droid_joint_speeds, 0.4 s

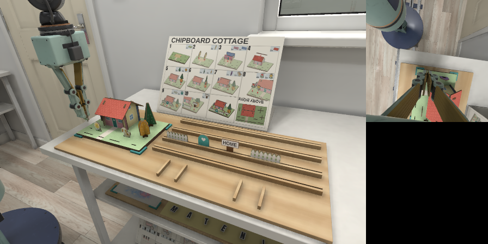R joints 47 28 144 -4 8 -133, 341 -338 84, 0 -1 -100, 100 0 0, 2. Torso joints 18. Base. Camera -94 -961 382, 77 43 -47, 46 -89 -6

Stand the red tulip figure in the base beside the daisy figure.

[0.02, 0.07, -0.01, -0.01, -0.06, -0.01, 1.00, 0.000, 0.000, 0.000, 0.000]
